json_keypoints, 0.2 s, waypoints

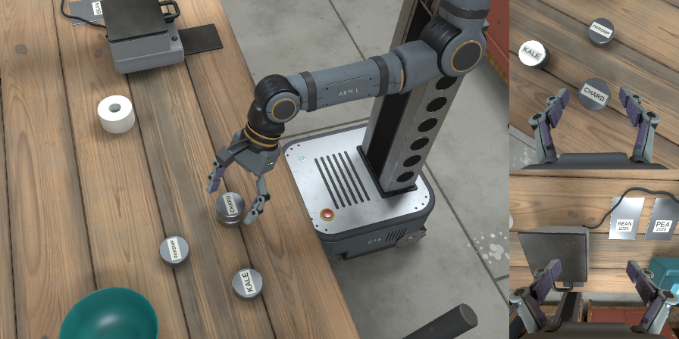R 641 -216 165, 0 0 -100, 0 -100 0, 106. L 527 368 47, 43 25 -87, 50 -87 0, 86. Camera 661 896 940, -18 -54 -82, -96 29 2
{"right": {"points": [641.0, -216.2, 284.7, 640.8, -153.4, 164.6, 640.8, -279.3, 164.8]}, "left": {"points": [475.2, 338.3, 151.1, 553.7, 322.4, 47.1, 500.6, 414.3, 47.1]}}

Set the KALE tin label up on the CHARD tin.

{"right": {"points": [641.1, -216.8, 284.5, 640.9, -153.9, 164.4, 640.9, -279.9, 164.5]}, "left": {"points": [476.0, 346.1, 172.7, 554.5, 329.8, 68.8, 502.0, 422.1, 68.9]}}
